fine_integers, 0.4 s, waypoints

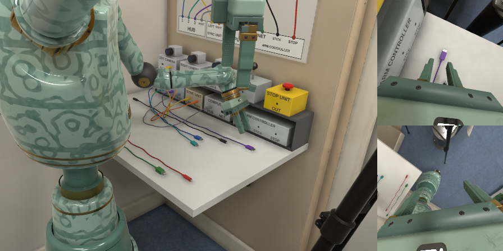R 349 -298 451, 0 0 -100, 0 -100 0, 110. L 548 248 68, 37 -34 -86, -68 -73 0, 32. Base. Camera 205 -860 611, 11 90 -43, 99 -10 4
34894,-29772,45135,31383,3,41,11000,54789,24775,6821,26613,-10527,7210,3194,0,0,0

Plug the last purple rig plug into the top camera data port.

34892,-29770,45129,31386,2,31,11000,56253,22338,1586,25604,-12101,6903,3194,14,12,-3
